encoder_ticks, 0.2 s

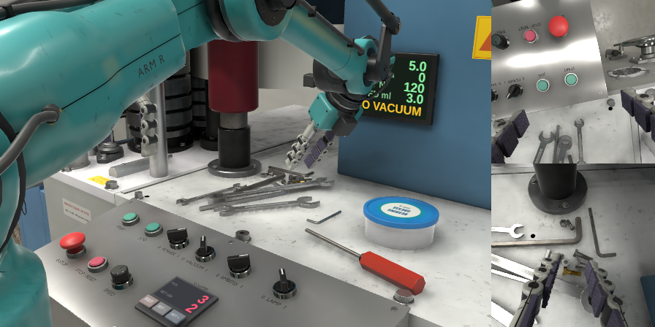R joints -10 73 109 34 80 114, 791 101 56, 7 58 -81, 96 -26 -10, 36. L joints 6 14 135 0 90 -6, 453 219 128, 0 0 -100, 0 100 0, 116. Torso joints 185. Camera -18 -488 354, 70 65 -29, 68 -74 -1
1930,2882,3284,2436,2955,3346,36,2114,2208,3579,2048,3069,1981,116,185

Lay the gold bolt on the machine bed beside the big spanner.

1932,2907,3293,2438,2961,3338,36,2114,2208,3579,2048,3069,1981,116,185
